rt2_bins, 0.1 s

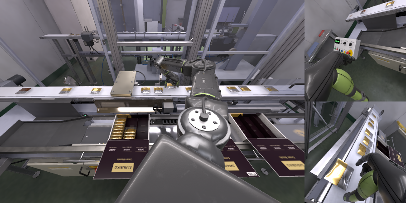R 303 -697 154, 0 -1 -100, -82 -57 1, 57, tips 15 -3 124, 15 94 125, 6 44 74, -10 41 66, -21 39 60. L 449 253 360, 0 0 -100, -100 0 0, 96, tips 15 12 123, 21 -106 124, 4 -106 125, -13 -107 122, -28 -104 102. Base. Head -56 45. Camera 67 -69 636, 40 -59 -71, -83 -56 0

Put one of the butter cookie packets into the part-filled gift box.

0 133 121 127 128 128 128 109 128 128 128 128 128 128 128 128 128 128 128 128 128 128 128 128 128 128 128 128 128 0 128 128 128 128 128 128 128 128 128 128 128 128 128 128 128 128 128 128 128 128
